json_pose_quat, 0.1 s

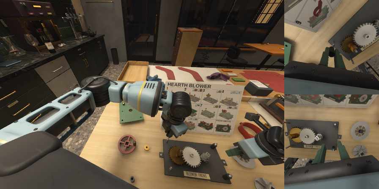R 436 -258 153, 15 8 -99, 51 -86 0, 36. L 446 -10 110, 1 1 -100, -70 -72 -1, 17. Base. Camera 183 30 561, 71 27 -65, 36 -93 0
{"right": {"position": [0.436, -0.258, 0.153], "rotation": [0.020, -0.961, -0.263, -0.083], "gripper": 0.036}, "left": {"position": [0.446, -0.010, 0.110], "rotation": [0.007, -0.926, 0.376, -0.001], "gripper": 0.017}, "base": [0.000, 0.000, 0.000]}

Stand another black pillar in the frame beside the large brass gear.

{"right": {"position": [0.414, -0.260, 0.174], "rotation": [0.005, -0.964, -0.264, -0.018]}, "left": {"position": [0.442, -0.017, 0.112], "rotation": [0.003, -0.923, 0.386, 0.002], "gripper": 0.000}}
